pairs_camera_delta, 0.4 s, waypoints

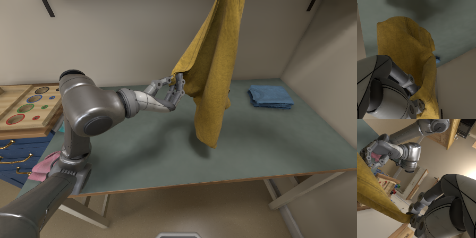R 118 -292 268, -64 -35 69, -68 67 -29, 0, tips 21 61 128, 29 66 138, 6 47 130, -11 51 131. L -15 -118 426, 47 -82 33, -61 -58 -55, 0, tips 19 -54 131, 26 -64 137, 6 -58 135, -12 -52 132. Base. Head 0 46. Camera 1347, 0 -69 -72

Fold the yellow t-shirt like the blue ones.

R: position x=+7 y=+9 z=-2 rotation rx=-5.1 ry=+3.8 rz=+4.8 thumb thumb_x=+1 thumb_y=+20 thumb_z=-12 index index_x=-9 index_y=-30 index_z=-13 middle middle_x=+0 middle_y=+0 middle_z=-1 ring ring_x=+0 ring_y=+0 ring_z=+0 | L: position x=-34 y=-25 z=-25 rotation rx=-14.1 ry=+2.0 rz=-7.7 thumb thumb_x=+3 thumb_y=-26 thumb_z=-16 index index_x=-5 index_y=+29 index_z=-13 middle middle_x=+0 middle_y=+10 middle_z=-5 ring ring_x=+0 ring_y=+0 ring_z=+0 | base forward=+0 left=+0 turn_left=+0.0
